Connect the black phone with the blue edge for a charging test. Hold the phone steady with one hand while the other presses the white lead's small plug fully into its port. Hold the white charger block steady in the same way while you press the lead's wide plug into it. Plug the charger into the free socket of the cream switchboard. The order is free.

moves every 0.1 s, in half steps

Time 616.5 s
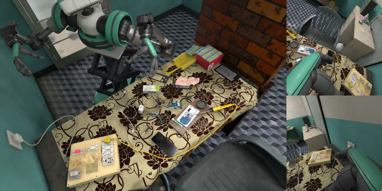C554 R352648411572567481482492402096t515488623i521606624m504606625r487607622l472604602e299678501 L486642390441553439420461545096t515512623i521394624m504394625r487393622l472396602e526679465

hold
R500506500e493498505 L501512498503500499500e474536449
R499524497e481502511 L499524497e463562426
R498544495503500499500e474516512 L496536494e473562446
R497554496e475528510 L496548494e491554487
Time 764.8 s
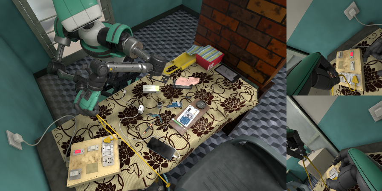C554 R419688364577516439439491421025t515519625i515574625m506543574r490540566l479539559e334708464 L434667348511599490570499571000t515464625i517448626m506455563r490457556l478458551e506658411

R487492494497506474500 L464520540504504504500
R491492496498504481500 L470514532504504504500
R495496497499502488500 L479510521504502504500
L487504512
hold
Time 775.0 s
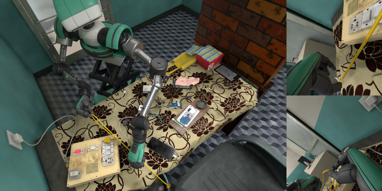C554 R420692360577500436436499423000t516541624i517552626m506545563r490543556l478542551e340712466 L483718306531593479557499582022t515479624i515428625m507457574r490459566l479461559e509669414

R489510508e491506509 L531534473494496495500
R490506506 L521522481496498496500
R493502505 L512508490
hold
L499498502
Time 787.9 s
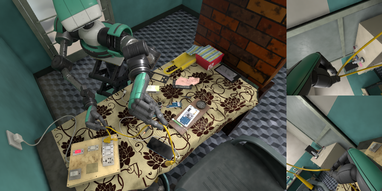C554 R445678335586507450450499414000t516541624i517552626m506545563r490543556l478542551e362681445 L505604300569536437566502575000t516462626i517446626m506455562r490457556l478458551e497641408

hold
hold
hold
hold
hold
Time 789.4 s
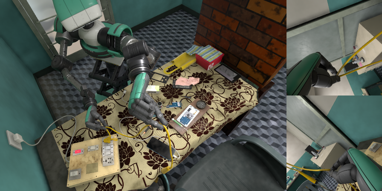C554 R445678335586507450450499414000t516541624i517552626m506545563r490543556l478542551e362681445 L505604300569536437566502575000t516462626i517446626m506455562r490457556l478458551e497641408

hold
hold
hold
hold
hold
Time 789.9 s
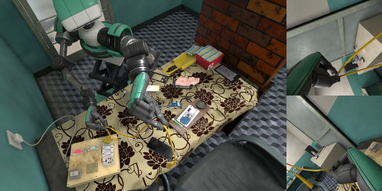C554 R445678335586507450450499414000t516541624i517552626m506545563r490543556l478542551e362681445 L505604300569536437566502575000t516462626i517446626m506455562r490457556l478458551e497641408

hold
hold
hold
hold
hold
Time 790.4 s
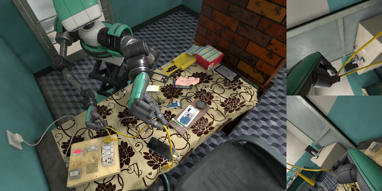C554 R445678335586507450450499414000t516541624i517552626m506545563r490543556l478542551e362681445 L505604300569536437566502575000t516462626i517446626m506455562r490457556l478458551e497641408

hold
hold
hold
hold
hold
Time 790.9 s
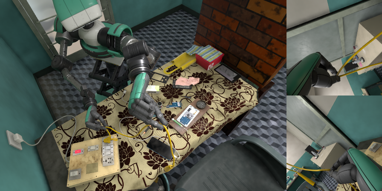C554 R445678335586507450450499414000t516541624i517552626m506545563r490543556l478542551e362681445 L505604300569536437566502575000t516462626i517446626m506455562r490457556l478458551e497641408

hold
hold
hold
hold
hold
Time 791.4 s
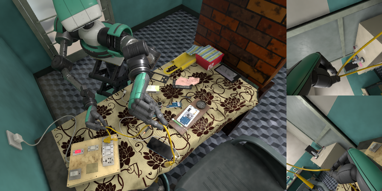C554 R445678335586507450450499414000t516541624i517552626m506545563r490543556l478542551e362681445 L505604300569536437566502575000t516462626i517446626m506455562r490457556l478458551e497641408

hold
hold
hold
hold
hold
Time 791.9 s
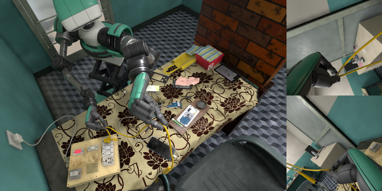C554 R445678335586507450450499414000t516541624i517552626m506545563r490543556l478542551e362681445 L505604300569536437566502575000t516462626i517446626m506455562r490457556l478458551e497641408

hold
hold
hold
hold
hold
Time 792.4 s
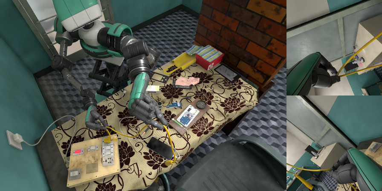C554 R445678335586507450450499414000t516541624i517552626m506545563r490543556l478542551e362681445 L505604300569536437566502575000t516462626i517446626m506455562r490457556l478458551e497641408

hold
hold
hold
hold
hold
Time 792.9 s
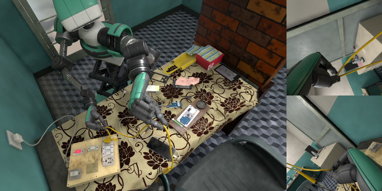C554 R445678335586507450450499414000t516541624i517552626m506545563r490543556l478542551e362681445 L505604300569536437566502575000t516462626i517446626m506455562r490457556l478458551e497641408

hold
hold
hold
hold
hold
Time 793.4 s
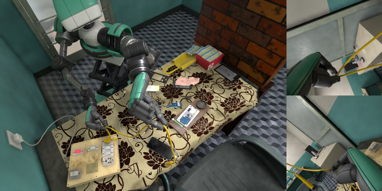C554 R445678335586507450450499414000t516541624i517552626m506545563r490543556l478542551e362681445 L505604300569536437566502575000t516462626i517446626m506455562r490457556l478458551e497641408

hold
hold
hold
hold
hold
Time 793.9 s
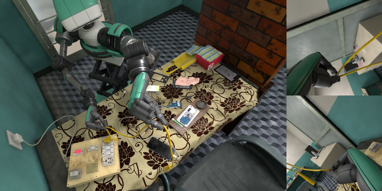C554 R445678335586507450450499414000t516541624i517552626m506545563r490543556l478542551e362681445 L505604300569536437566502575000t516462626i517446626m506455562r490457556l478458551e497641408

hold
hold
hold
hold
hold
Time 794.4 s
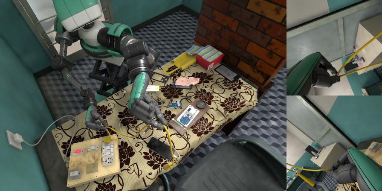C554 R445678335586507450450499414000t516541624i517552626m506545563r490543556l478542551e362681445 L505604300569536437566502575000t516462626i517446626m506455562r490457556l478458551e497641408

hold
hold
hold
hold
hold
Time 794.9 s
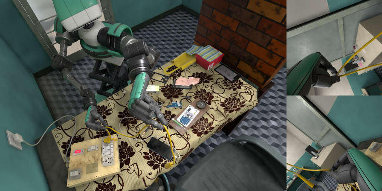C554 R445678335586507450450499414000t516541624i517552626m506545563r490543556l478542551e362681445 L505604300569536437566502575000t516462626i517446626m506455562r490457556l478458551e497641408

hold
hold
hold
hold
hold
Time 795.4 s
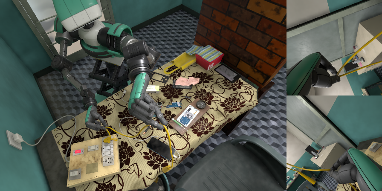C554 R445678335586507450450499414000t516541624i517552626m506545563r490543556l478542551e362681445 L505604300569536437566502575000t516462626i517446626m506455562r490457556l478458551e497641408

hold
hold
hold
hold
hold
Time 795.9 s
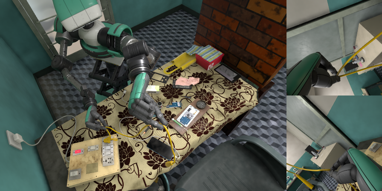C554 R445678335586507450450499414000t516541624i517552626m506545563r490543556l478542551e362681445 L505604300569536437566502575000t516462626i517446626m506455562r490457556l478458551e497641408

hold
hold
hold
hold
hold
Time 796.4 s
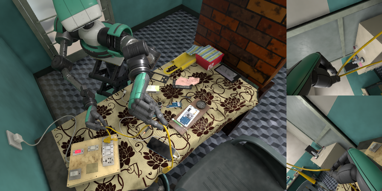C554 R445678335586507450450499414000t516541624i517552626m506545563r490543556l478542551e362681445 L505604300569536437566502575000t516462626i517446626m506455562r490457556l478458551e497641408

hold
hold
hold
hold
hold
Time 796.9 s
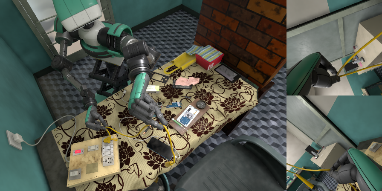C554 R445678335586507450450499414000t516541624i517552626m506545563r490543556l478542551e362681445 L505604300569536437566502575000t516462626i517446626m506455562r490457556l478458551e497641408

hold
hold
hold
hold
hold
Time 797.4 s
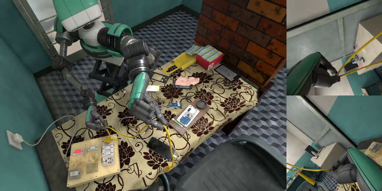C554 R445678335586507450450499414000t516541624i517552626m506545563r490543556l478542551e362681445 L505604300569536437566502575000t516462626i517446626m506455562r490457556l478458551e497641408

hold
hold
hold
hold
hold
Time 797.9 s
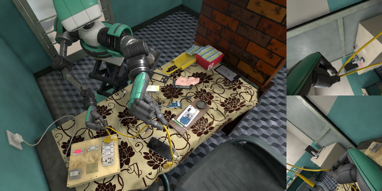C554 R445678335586507450450499414000t516541624i517552626m506545563r490543556l478542551e362681445 L505604300569536437566502575000t516462626i517446626m506455562r490457556l478458551e497641408

hold
hold
hold
hold
hold
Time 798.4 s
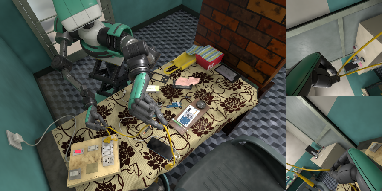C554 R445678335586507450450499414000t516541624i517552626m506545563r490543556l478542551e362681445 L505604300569536437566502575000t516462626i517446626m506455562r490457556l478458551e497641408

hold
hold
hold
Rt502526488i505473487
Rt501517492i503482492m500500502r500499502l500500501
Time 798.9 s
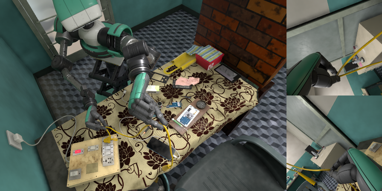C554 R445678335586507450450499414000t516541624i517551626m506545563r490543556l478542551e362681445 L505604300569536437566502575000t516462626i517446626m506455562r490457556l478458551e497641408

Rt500498498i500503499m500499507r500497504l501499503
Rt499483500i498521501m500500508r500498508l501498507
Rt498481500i497522500m500500506r500499505l500498505
Rt499483501i498517499m500500502r500500503
Rt500493500i500505499m500500502r500500502l500500502
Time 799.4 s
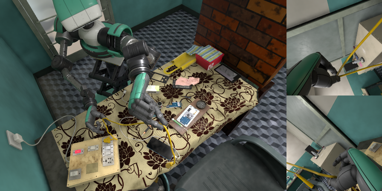C554 R445678335586507450450499414022t515521624i515573625m506544571r490540563l478539557e362681445 L505604300569536437566502575000t516462626i517446626m506455562r490457556l478458551e497641408

Rt500499500m500500502
Ri500499500r500500502l501500502
Rm500499502r500500502
hold
R493498505i500499500
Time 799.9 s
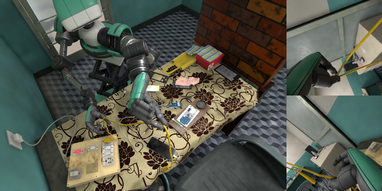C554 R445678335586507450450499414021t515522624i515573625m506543574r490540566l479539559e362681445 L505604300569536437566502575000t516462626i517446626m506455562r490457556l478458551e497641408

R487498509
R487500507
Le491510491
Le483520485
Le477522479
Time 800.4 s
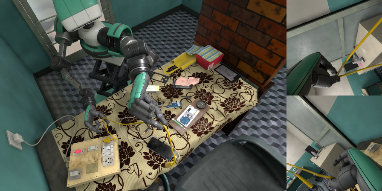C554 R443678336586507450450499414021t515522624i515572625m506543574r490540566l479539559e359682445 L505604300569536437566503575000t516462626i517446626m506455562r490457556l478458551e495643406

L498500499e478518482
R499498502e498500499 L498500499500500500500e475518483
Re496492498 Le471516481
Le469514482
Le466514483
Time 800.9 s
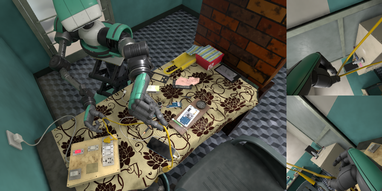C554 R443678336586507450450499414021t515522624i515572625m506543574r490540566l479539559e359681445 L505604300569536437567503574000t516462626i517446626m506455562r490457556l478458551e488647401

Le464510482
L497498501e461512485
Le462506486
Le458502486
L499498502e454504488
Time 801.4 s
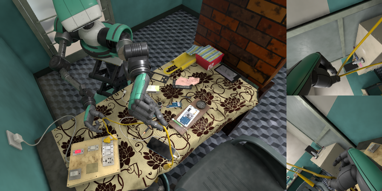C554 R443678336586507450450499414021t515522624i515572625m506543574r490540566l479539559e358681445 L505604300569536437567503575000t516462626i517446626m506455562r490457556l478458551e478650397

Le456498489
Le455496491
L499498502e450490493
Le453488495
R493498505 L497498501500500500500
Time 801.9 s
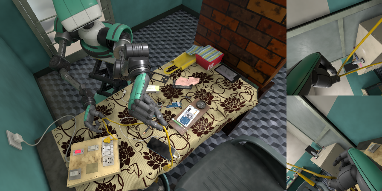C554 R443678337586507450450499414021t515522624i515572625m506543574r490540566l479539559e359681445 L505604300569536437567503575000t516462626i517446626m506455562r490457556l478458551e466648395

R484498510 Le487498500
R476496512 L498496504
R474496516 L497494505
R473494518 L497494510502498501500
R473490518 L496494512
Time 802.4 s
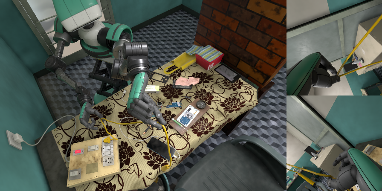C554 R437677340586507450450499414021t515522624i515572625m506543574r490540566l479539559e351682446 L504604301569537438566503575000t516462626i517446626m506455562r490457556l478458551e464647395

R472482520499498497500 L495490515501498503500
R472472524497498496500 L493490519501498503500
R478458525496496494500e462490505 L488486523503496504500
R487446525496494491500e470484503 L486486529504496504500
R495440522496494489500e479484501 L486482533504496506500
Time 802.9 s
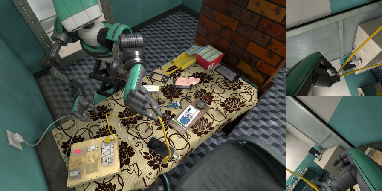C554 R431667346588501452452500412021t515522624i515572625m506543574r490540566l479539559e341681447 L502601307570540440564503577000t516462626i517446626m506455562r490457556l478458551e463647395

R499436524495494488500e482482500 L482480536504494506500
R498434521495494488500e479470498 L479478541503494508500
R497434523495494488500e480468499 L475478546504494509500
R497436523495494488500 L473476549506492510500
R497434523495494488500 L472472551507492508500
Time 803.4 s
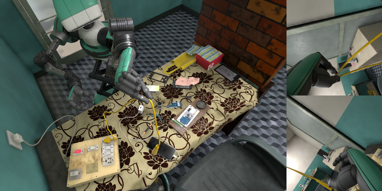C554 R431652351590491456456501410021t515522624i515572625m506543574r490540566l479539559e336675447 L496597317569547445560505580000t516462626i517446626m506455562r490457556l478458551e459644396

R498436521495494488500e497504501 L469472554506492510500
R498436521495494488500 L464474554506490510500
R500438522497494487500 L461474555508490511500
R497434523496494487500 L461472556507490513500
R499434524495494488500 L458472557507490513500
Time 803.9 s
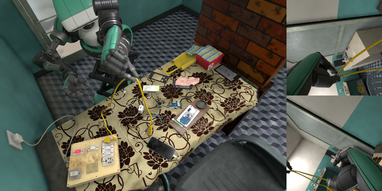C554 R430633358590479462462502408021t515522624i515572625m506543574r490540566l479539559e336674447 L486590332569557455552505585000t516462626i517446626m506455562r490457556l478458551e454638398

R499434524495494488500 L454472555507490513500
R498434521495494488500 L453474554507490513500
R498436521495494488500e499480497 L451476554509490513500e466464519
R500436522495494488500e496474498 L450478551510490512500e464464522
R499436524495494488500e499476497 L449476548508490511500e469466522
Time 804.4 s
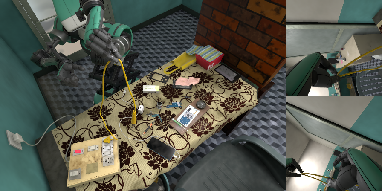C554 R430616363589468468467501406021t515522624i515572625m506543574r490540566l479539559e335669447 L473584346566567465544504590000t516462626i517446626m506455562r490457556l478458551e446630402

R497438523495494488500e498476499 L450478546508490511500e470468523
R498438521496494489500e501474498 L452480543507490513500e459466529
R500444518496496489500e498472499 L451482540507492513500e448466537
R499454515497496492500 L452484538506492510500e446468540
R498462513496496494500 L453484535505492507500e453472539
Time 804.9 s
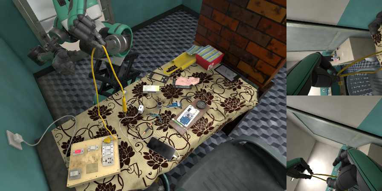C554 R430602368587460473471501404021t515522624i515572625m506543574r490540566l479539559e335662446 L461580357561575475536502593000t516462626i517446626m506455562r490457556l478458551e435622410

R496468512496498494500 L457486532505492507500e463474538
R500476509498498495500 L462488528504494509500e469476536
R501484507 L465490525504494509500e478478531
L469490522504494506500e481480529
R501498503 L470494519504496504500e483484525
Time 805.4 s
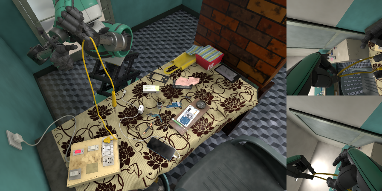C554 R430597370587457475472500404021t515522624i515572625m506543574r490540566l479539559e335661446 L452578363557580481531501595000t516462626i517446626m506455562r490457556l478458551e428616419

R500498500 L475494514503496504500e487486522
L480492512503496504500e491488522
L484496510503498504500
L487494509
L490498506501500503500
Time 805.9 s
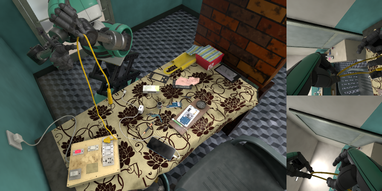C554 R430597370587457475472500404021t515522624i515572625m506543574r490540566l479539559e335661446 L446577366555582484528499596000t516462626i517446626m506455562r490457556l478458551e425613423

L494498504
L496498503
hold
hold
hold
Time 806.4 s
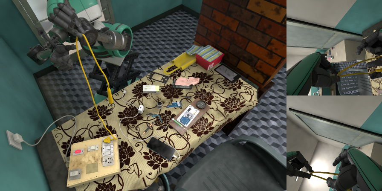C554 R430597370587457475472500404021t515522624i515572625m506543574r490540566l479539559e335661446 L446577367555582485528499596000t516462626i517446626m506455562r490457556l478458551e425613423

hold
hold
L501498503500498500500
hold
R504498502t500504500i500497500
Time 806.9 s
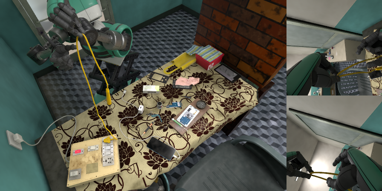C554 R430597370587457475472500404021t515522624i515572625m506543574r490540566l479539559e335661446 L446577367555582485528499596000t516462626i517446626m506455562r490457556l478458551e425613423

R511492501499500502500t500505500i500496500
R519486498t500505500i500496500
R523482498500500504500t500504500i500496500
R524482496500500504500t500503500i500496500e512464499
R524482496500500504500t500503499e513464500
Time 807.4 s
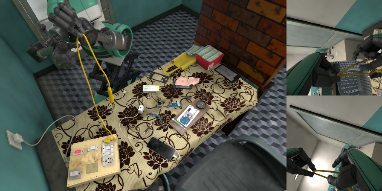C554 R435594369588459475472499404011t515528624i515566625m506543574r490540566l479539559e339656445 L446577367555582485528499596000t516462626i517446626m506455562r490457556l478458551e425613423

R523484498500500504500t500499500i499500500
R521484499500500504500t500502499i500497499
R516488499t501510498i502490497m500500498r500500498l500500498
Rt502517495i503483495m500500497r500500497
Rt500497501i499504501m500500499r500500499l501500500
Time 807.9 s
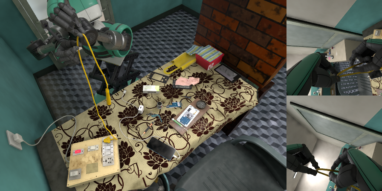C554 R439591368589461475472499404000t516538622i517555622m507543572r490540564l479539558e342650445 L446577367555582485528499596000t516462626i517446626m506455562r490457556l478458551e425613423

Ri498509503m500500502r500500502l500500502
Rt499490503i498510503r500500502
Rt499496501i499503501l500500501
Rt500499500
Rt500501500i500499500
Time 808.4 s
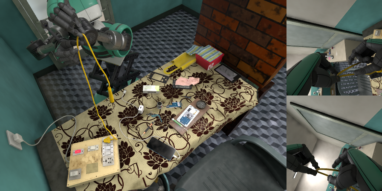C554 R439591368589461475472499404011t515528625i515565626m507543574r490540566l479539560e342650445 L446577367555582485528499596000t516462626i517446626m506455562r490457556l478458551e425613423

Rt500501500
hold
hold
hold
hold
